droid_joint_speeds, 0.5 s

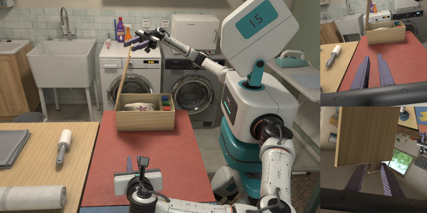R joints 85 68 -54 81 -33 56 -65, 574 -276 426, 52 86 -2, -84 50 -23, 38. L joints 85 71 -82 78 -21 74 -82, 512 268 204, 17 -94 -31, -98 -17 0, 20. Torso joints 316. Base. Camera 445 893 773, -2 -87 -50, -100 0 3

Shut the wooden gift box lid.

[-0.06, -0.08, 0.09, -0.18, 0.14, 0.34, -0.31, 0.70, 0.00, 0.00, 0.00, 0.00, 0.00, 0.00, 0.00, 0.85, 0.000, 0.000, 0.000, 0.000]
